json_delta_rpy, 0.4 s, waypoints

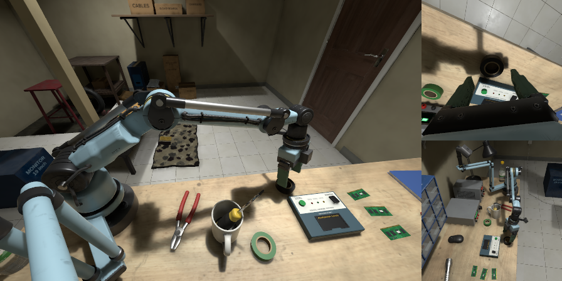R 473 -341 67, -2 -21 -98, 100 -9 0, 82. Camera 61 -380 477, 55 55 -63, 71 -71 0

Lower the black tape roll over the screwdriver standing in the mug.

{"arm": {"position": {"x": 1.2, "y": 0.3, "z": -5.0}, "rotation": {"roll": 0.0, "pitch": -0.1, "yaw": -0.6}}}
